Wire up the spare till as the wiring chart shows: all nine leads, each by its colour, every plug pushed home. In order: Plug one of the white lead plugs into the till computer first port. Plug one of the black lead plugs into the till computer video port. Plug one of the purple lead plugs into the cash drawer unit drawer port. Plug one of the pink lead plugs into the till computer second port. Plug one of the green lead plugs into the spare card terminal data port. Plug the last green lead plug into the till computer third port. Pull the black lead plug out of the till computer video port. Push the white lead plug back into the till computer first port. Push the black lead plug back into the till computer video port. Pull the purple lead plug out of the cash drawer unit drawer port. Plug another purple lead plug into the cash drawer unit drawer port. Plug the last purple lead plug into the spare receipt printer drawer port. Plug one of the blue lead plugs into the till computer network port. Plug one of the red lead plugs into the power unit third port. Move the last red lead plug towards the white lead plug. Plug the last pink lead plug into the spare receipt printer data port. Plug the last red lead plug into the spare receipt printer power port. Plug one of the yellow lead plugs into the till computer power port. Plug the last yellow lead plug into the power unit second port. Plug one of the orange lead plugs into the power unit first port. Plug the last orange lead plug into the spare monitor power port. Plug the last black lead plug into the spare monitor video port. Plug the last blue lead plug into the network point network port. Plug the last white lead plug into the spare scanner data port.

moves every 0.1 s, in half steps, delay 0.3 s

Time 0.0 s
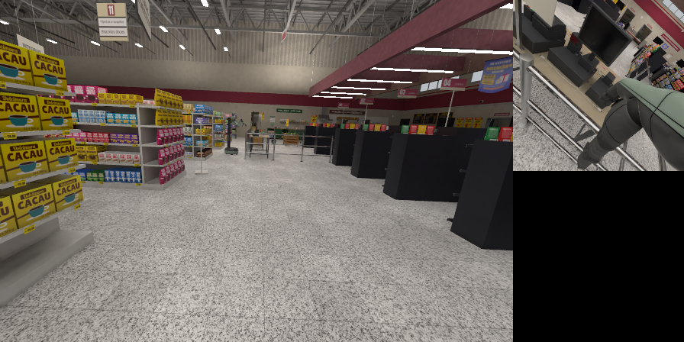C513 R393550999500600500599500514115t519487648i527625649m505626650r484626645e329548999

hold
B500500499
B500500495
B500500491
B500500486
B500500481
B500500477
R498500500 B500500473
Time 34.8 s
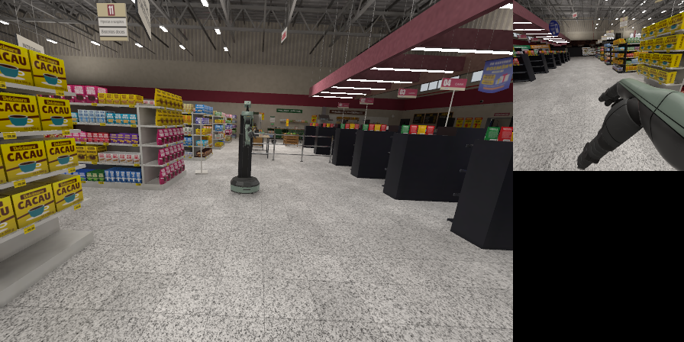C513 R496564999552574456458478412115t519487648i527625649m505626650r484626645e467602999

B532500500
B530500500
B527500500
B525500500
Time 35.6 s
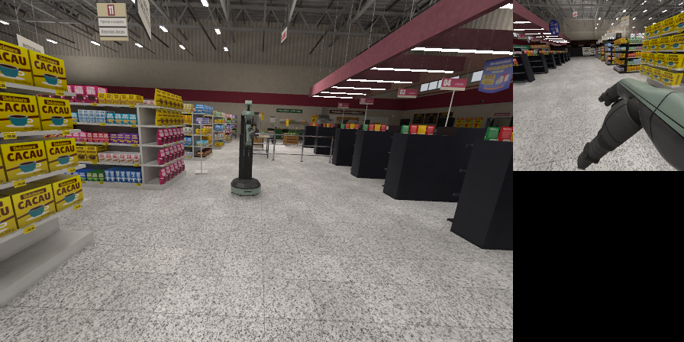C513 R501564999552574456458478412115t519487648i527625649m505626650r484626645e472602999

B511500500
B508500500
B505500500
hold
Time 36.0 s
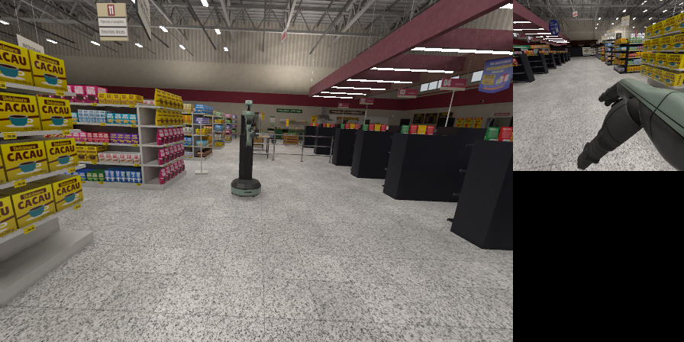C513 R503564999552574456458478412115t519487648i527625649m505626650r484626645e474602999

hold
hold
B501500500
B503500500
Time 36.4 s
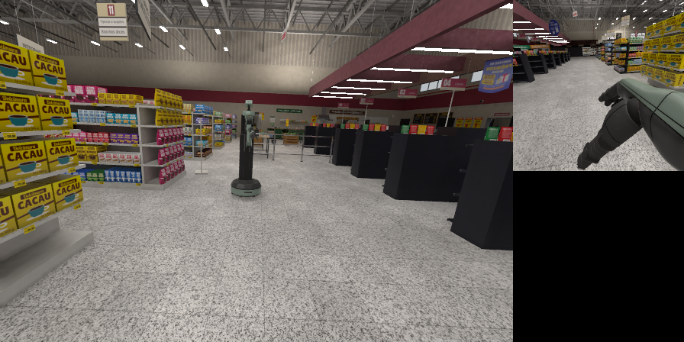C513 R503564999552574456458478412115t519487648i527625649m505626650r484626645e474602999

B506500500
B510500500
B513500500
B515500499
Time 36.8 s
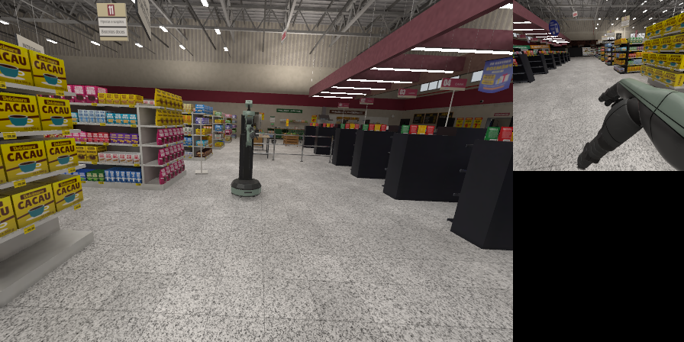C513 R503564999552574456458478412115t519487648i527625649m505626650r484626645e474602999

B518500499
B521500500
B523500500
B526500499
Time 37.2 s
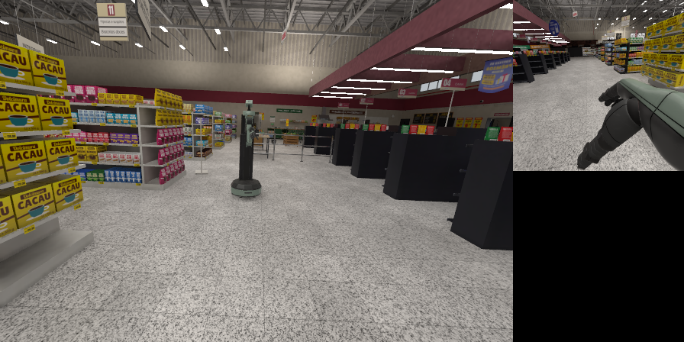C513 R504564999552574456458478412115t519487648i527625649m505626650r484626645e475602999

B529500499
B532500499
B535500499
B537500499
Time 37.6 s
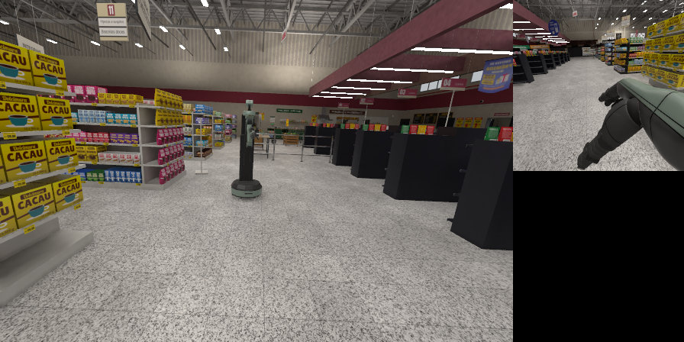C513 R505564999552574456457478412115t519487648i527625649m505626650r484626645e477602999

B539500499
B541500499
B544500499
B546500499
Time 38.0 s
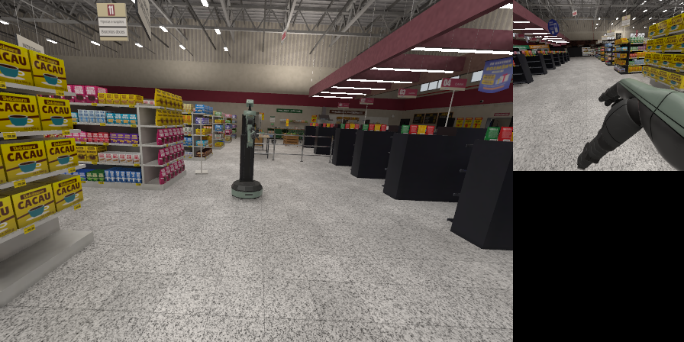C513 R508564999551574456457478412115t519487648i527625649m505626650r484626645e479602999

B548500499
B550500499
B553500499
B554500499
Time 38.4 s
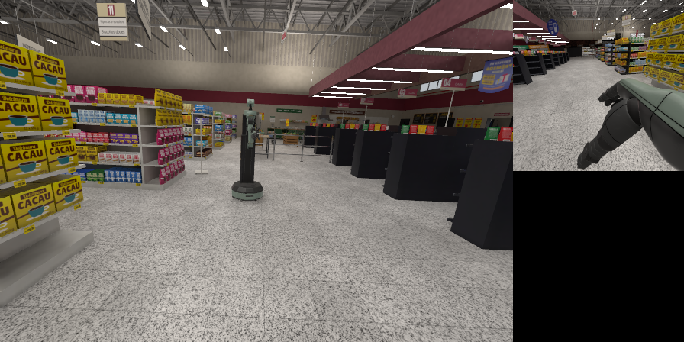C513 R511564999551574456457478413115t519487648i527625649m505626650r484626645e483602999

B556500499
B557500499
B559500499
B560500499
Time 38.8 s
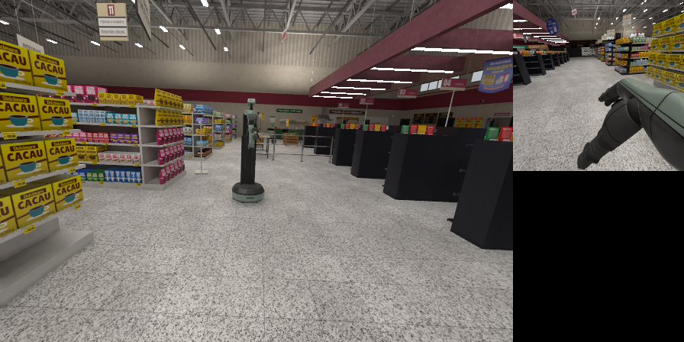C513 R514564999551574456457478413115t519487648i527625649m505626650r484626645e486602999

B561500499
B562500498
B564500498
B565500499
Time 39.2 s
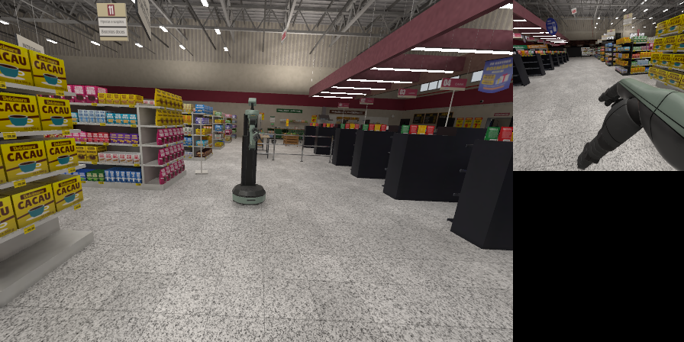C513 R518564996551574456456478413115t519487648i527625649m505626650r484626645e491602999

B565500499
B566500498
B567500498
B567500499
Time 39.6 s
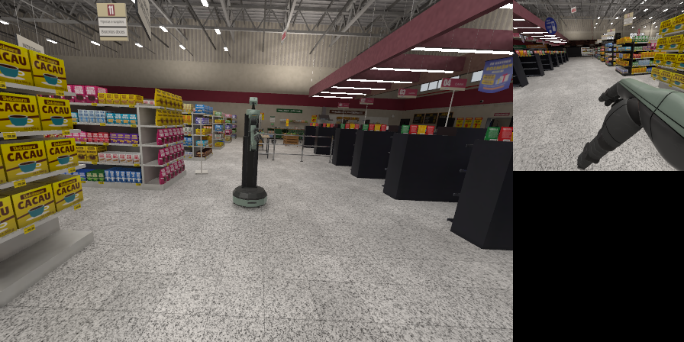C513 R522564967551574455456478413115t519487648i527625649m505626650r484626645e495602999

B567500499
B567500498
B567500498
B567500498
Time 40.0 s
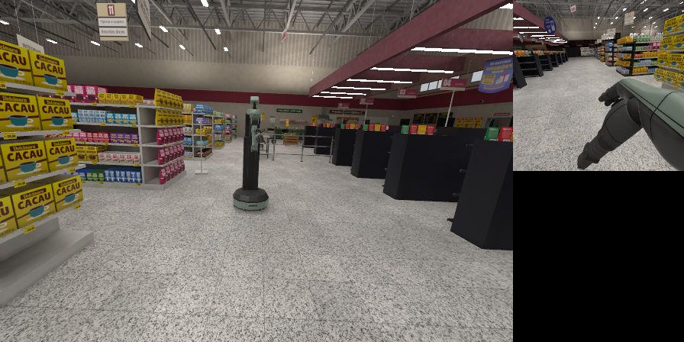C513 R526564938551574455456478413115t519487648i527625649m505626650r484626645e500602999

B567500499
B566500499
B565500499
B565500498
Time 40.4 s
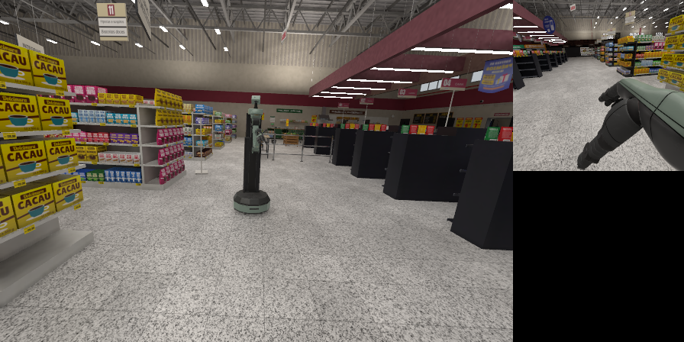C513 R530564908550574455455478413115t519487648i527625649m505626650r484626645e504602999

B564500498
B563500499
B563500499
B562500498
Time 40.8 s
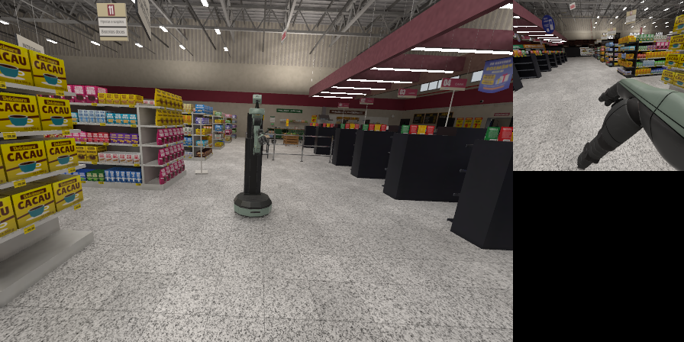C513 R534564879550574455455478414115t519487648i527625649m505626650r484626645e508602981

B560500498
B558500499
B557500499
B555500499
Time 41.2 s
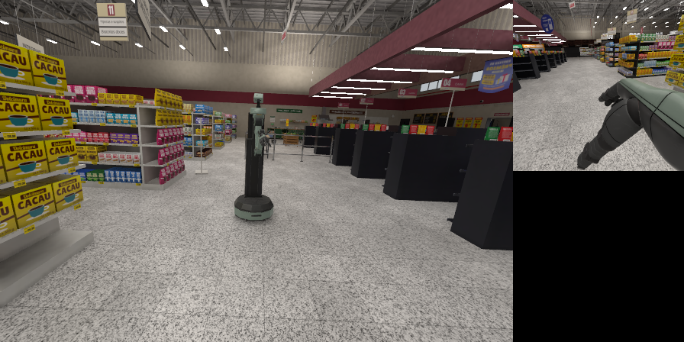C513 R537564850550574455455478414115t519487648i527625649m505626650r484626645e512602953

B554500499
B552500499
B550500499
B548500499
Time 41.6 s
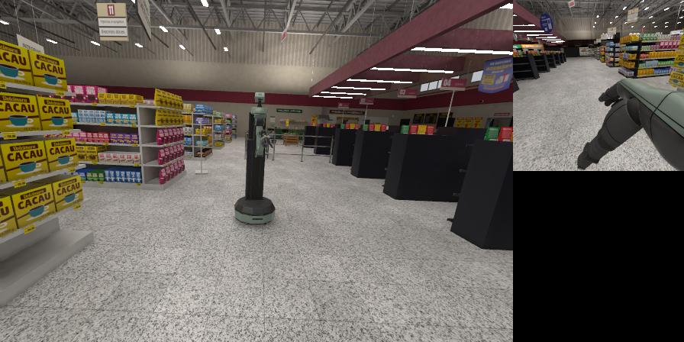C513 R541564825550574454454478414115t519487648i527625649m505626650r484626645e516602927

B546500499
B543500499
B541500499
B539500499
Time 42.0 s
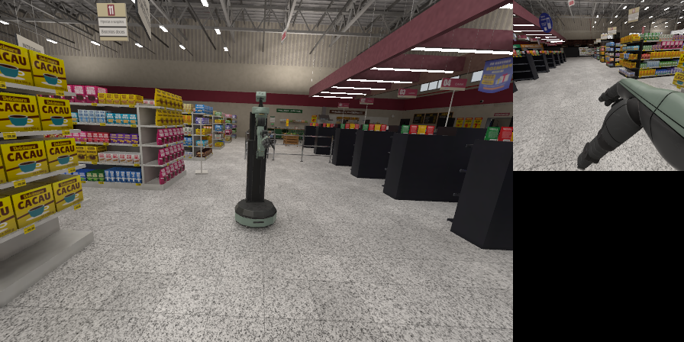C513 R543564802550574454454478414115t519487648i527625649m505626650r484626645e519602905

B536500499
B534500499
B531500499
B528500499
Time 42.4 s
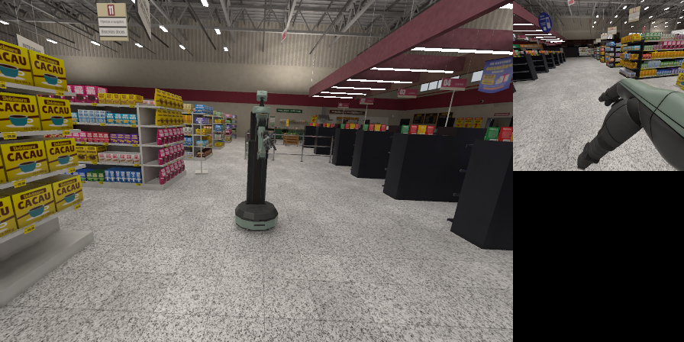C513 R545564784550574454454478414115t519487648i527625649m505626650r484626645e521602886

B526500500
B524500500
B520500500
B517500500
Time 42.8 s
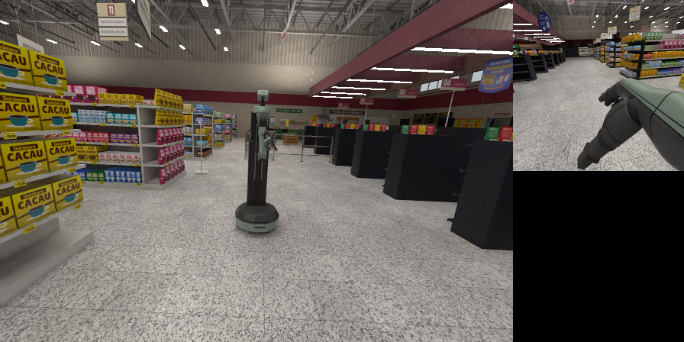C513 R547564770550574454454478414115t519487648i527625649m505626650r484626645e523602872

B515500500
B512500500
B509500500
B506500500
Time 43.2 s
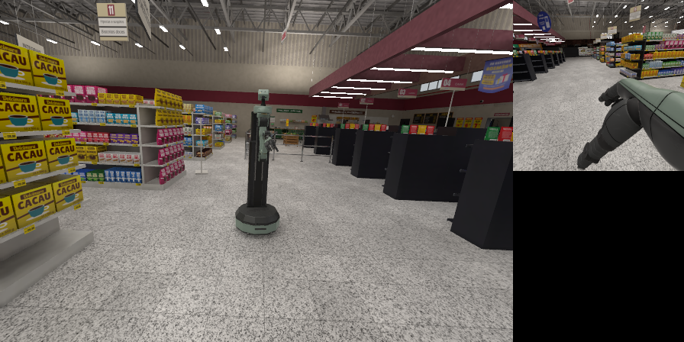C513 R548564760550574454454478414115t519487648i527625649m505626650r484626645e524602863

hold
B501500500
B503500500
B505500500
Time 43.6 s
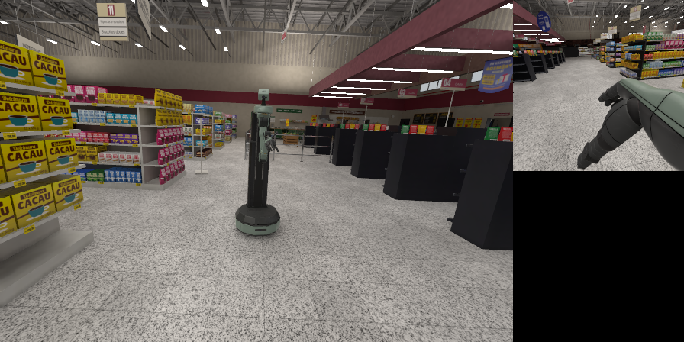C513 R548564756550574454453478414115t519487648i527625649m505626650r484626645e524602859

B508500501
B511500500
B514500500
B516500500
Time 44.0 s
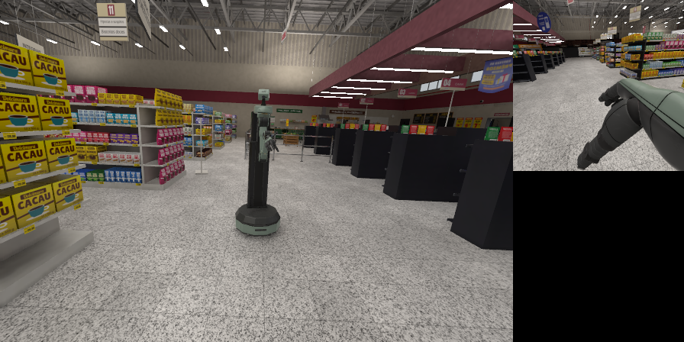C513 R548564755549574454453478414115t519487648i527625649m505626650r484626645e525602857

B519500500
B522500499
B524500499
B527500500
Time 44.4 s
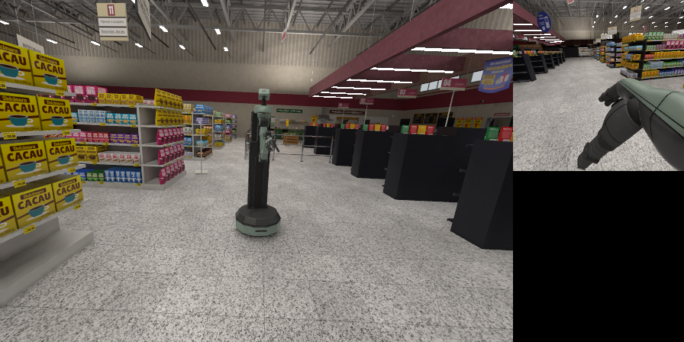C513 R549564749550574454454478414115t519487648i527625649m505626650r484626645e525602852

B530500500
B532500500
B534500500
B536500500
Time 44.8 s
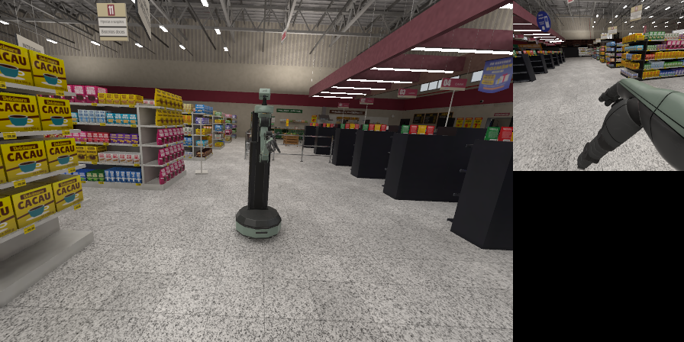C513 R551564738550574454453478414115t519487648i527625649m505626650r484626645e527602841

B539500500
B541500500
B543500499
B545500499
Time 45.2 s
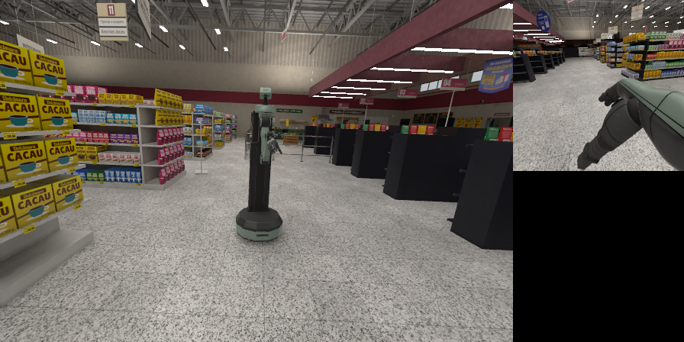C513 R553564723550574454453478414115t519487648i527625649m505626650r484626645e529602826

B547500500
B549500500
B551500500
B553500500
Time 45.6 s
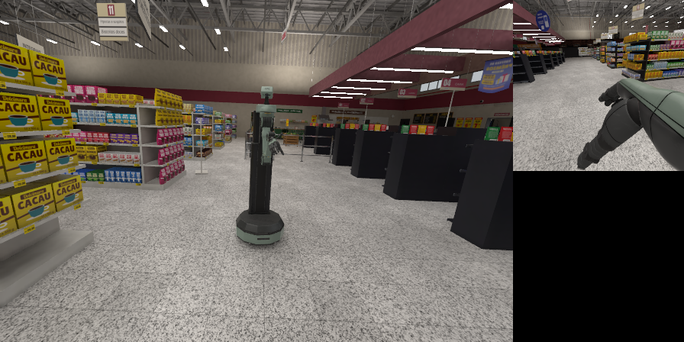C513 R555564704549574454453478414115t519487648i527625649m505626650r484626645e531602807

B555500500
B556500500
B557500500
B559500500
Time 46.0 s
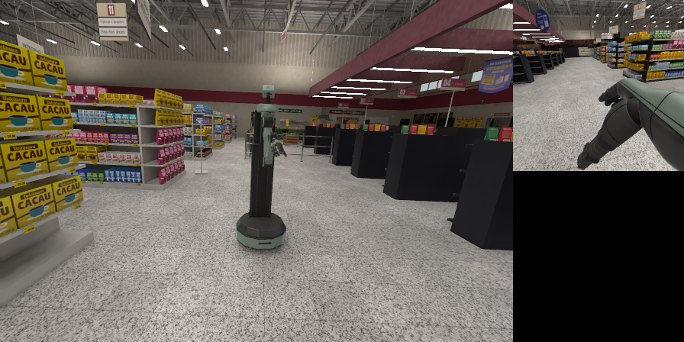C513 R558564682549574454453478414115t519487648i527625649m505626650r484626645e534602784

B560500500
B561500499
B562500499
B564500500
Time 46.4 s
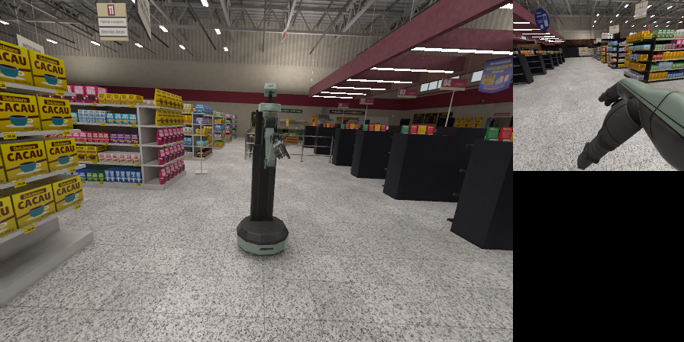C513 R561564656549574454453478414115t519487648i527625649m505626650r484626645e537602759

B565500500
B565500500
B565500500
B566500500
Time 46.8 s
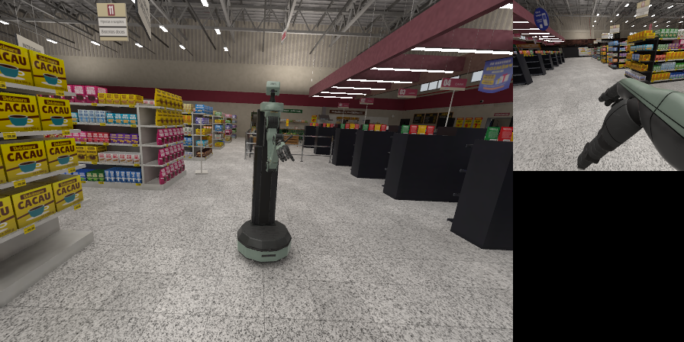C513 R564564628549574454453478414115t519487648i527625649m505626650r484626645e541602731

B567500500
B567500500
B567499499
B567499499
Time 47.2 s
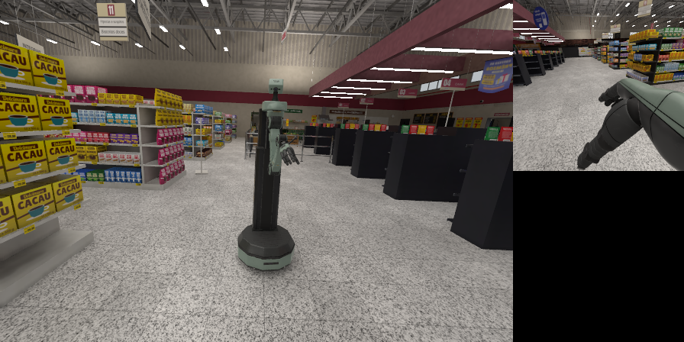C513 R568564599549574454453478414115t519487648i527625649m505626650r484626645e544602702

B568500502
B567500502
B567500500
B567500500
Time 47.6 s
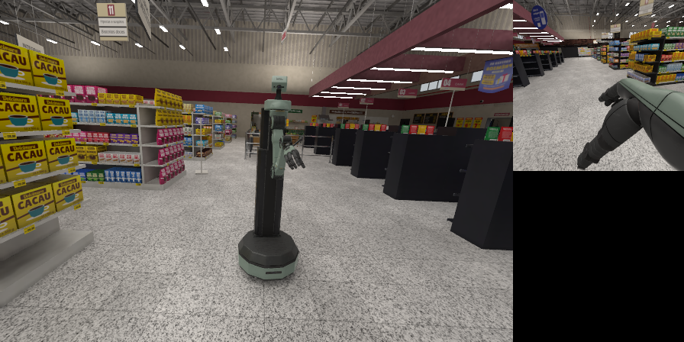C513 R571564569549574454453478415115t519487648i527625649m505626650r484626645e548602672

B566500500
B565500500
B565500500
B565500500
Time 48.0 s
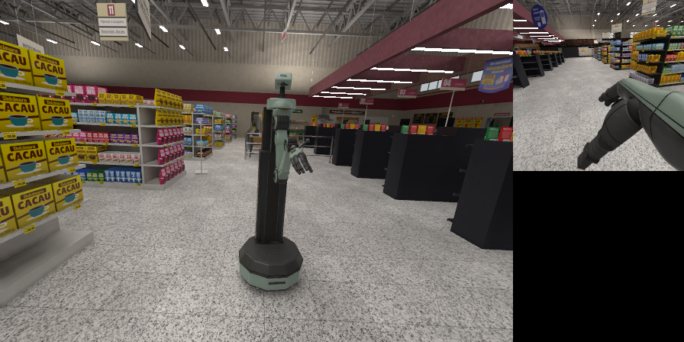C513 R576564539549574454453478415115t519487648i527625649m505626650r484626645e552602642

B563500500
B562500500
B561500499
B560500499
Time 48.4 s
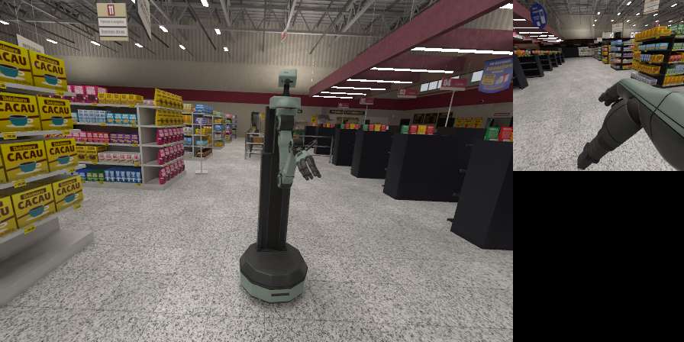C513 R579564510549574454453478415115t519487648i527625649m505626650r484626645e556602613

B559500500
B557500500
B556500500
B555500500
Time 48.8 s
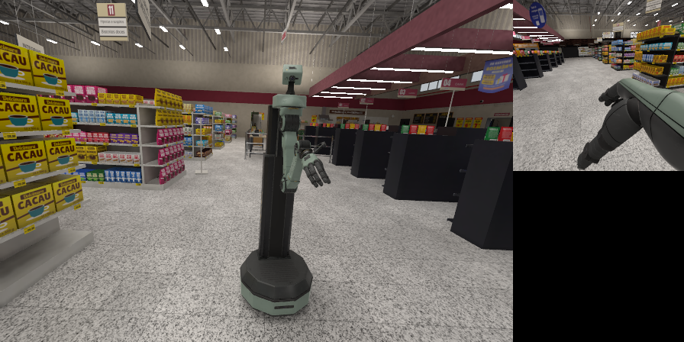C513 R582564483549574454453478415115t519487648i527625649m505626650r484626645e559602585

B553500500
B550500500
B549500500
B547500500
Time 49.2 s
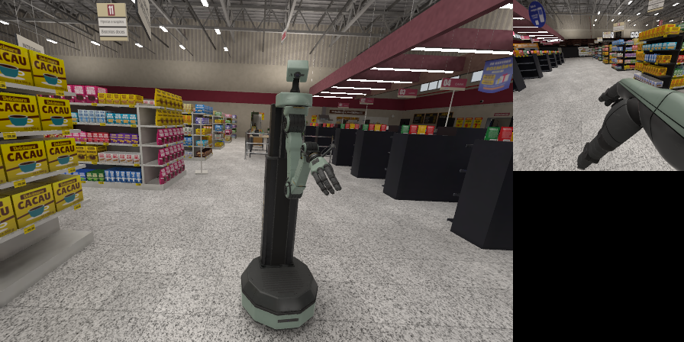C513 R585564457549574454453478415115t519487648i527625649m505626650r484626645e562602560

B545500500
B543500500
B541500500
B538500499
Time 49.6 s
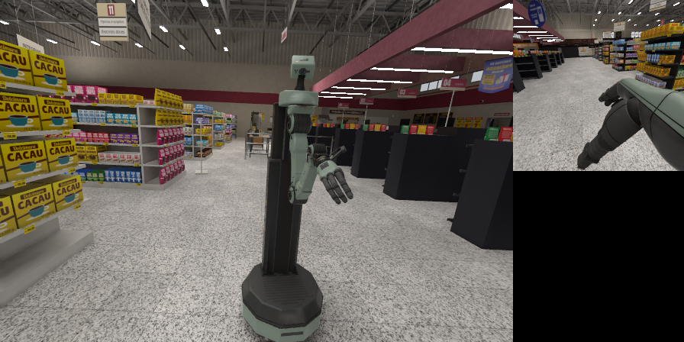C513 R588564435549574454453478415115t519487648i527625649m505626650r484626645e565602538

B536500499
B534500500
B532500500
B529500500
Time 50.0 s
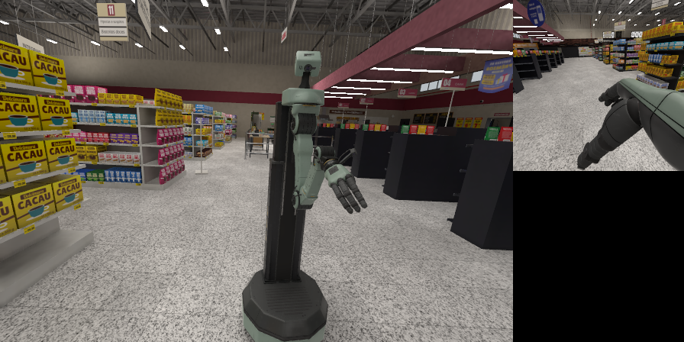C513 R590564417549574454453478415115t519487648i527625649m505626650r484626645e567602520

B527500500
B524500500
B521500500
B519500500
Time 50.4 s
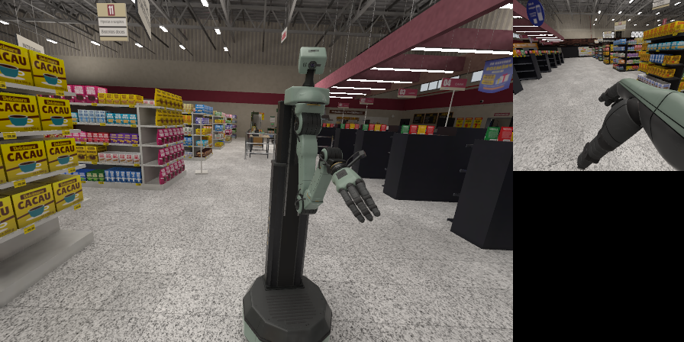C513 R592564403549574454453478415115t519487648i527625649m505626650r484626645e569602506

B517500500
B514500500
B511500500
B508500500
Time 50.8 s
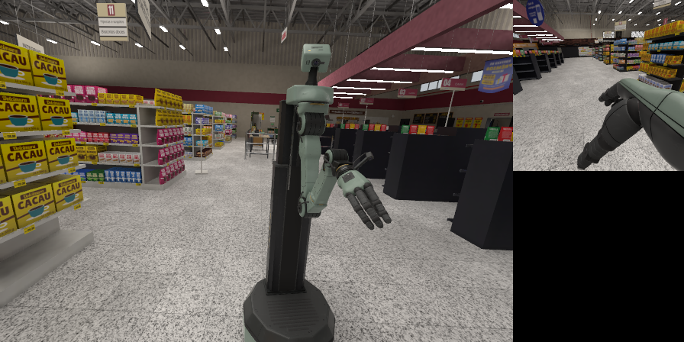C513 R593564393549574454453478415115t519487648i527625649m505626650r484626645e570602496

B505500500
hold
B501500500
B503500500
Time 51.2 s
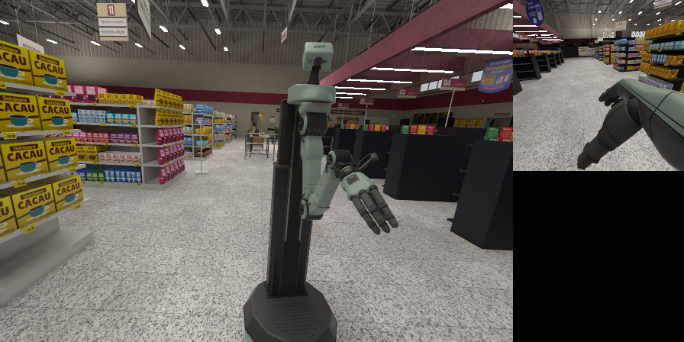C513 R594564388549574454453478415115t519487648i527625649m505626650r484626645e571602491

B506500500
B508500500
B511500500
B514500499
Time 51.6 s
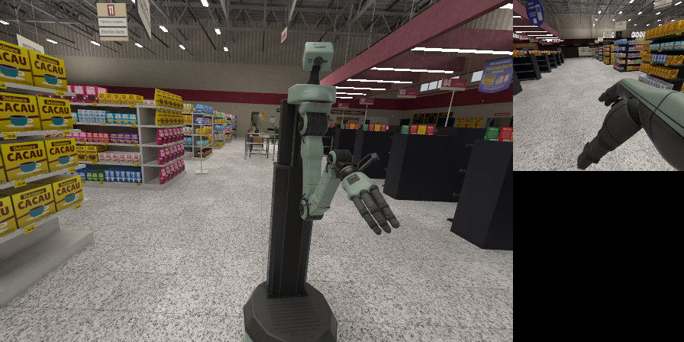C513 R594564387549574453453478415115t519487648i527625649m505626650r484626645e571602490

B516500499
B518500500
B521500500
B524500500
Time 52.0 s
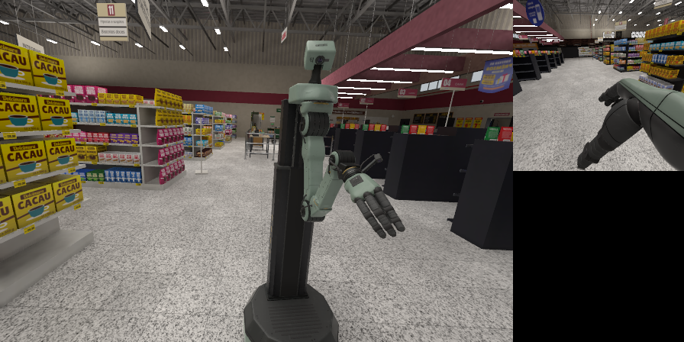C513 R594564382549574453453478415115t519487648i527625649m505626650r484626645e571602485

B527500500
B530500500
B532500500
B534500500
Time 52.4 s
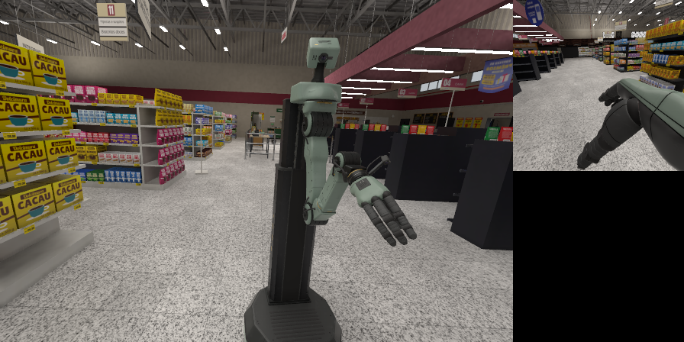C513 R595564373549574453453478415115t519487648i527625649m505626650r484626645e572602476

B536500500
B538500500
B541500499
B543500499
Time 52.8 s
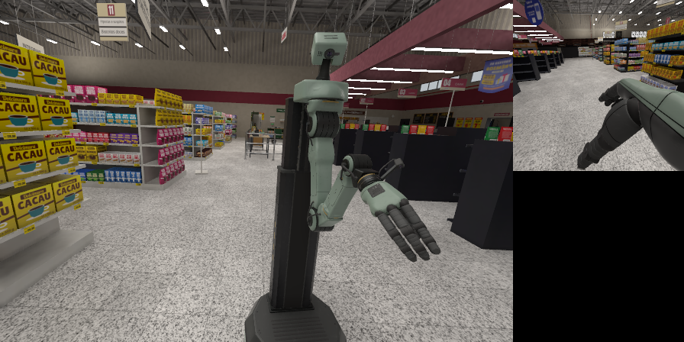C513 R597564359549574453453478415115t519487648i527625649m505626650r484626645e574602461

B545500500
B547500500
B549500500
B550500499
